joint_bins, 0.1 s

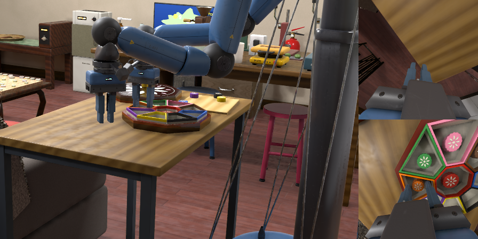R joints -47 35 51 0 -86 120, 458 186 47, 0 0 -100, -96 -29 0, 39. L joints 58 5 105 0 -110 -86, 280 540 100, 0 0 -100, -47 -88 0, 16. Torso joints 681. Base. Camera -706 1531 480, 58 -77 -26, -79 -61 5

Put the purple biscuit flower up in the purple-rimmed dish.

130 124 143 128 118 126 106 128 128 128 128 128 128 44 128 128 128 128
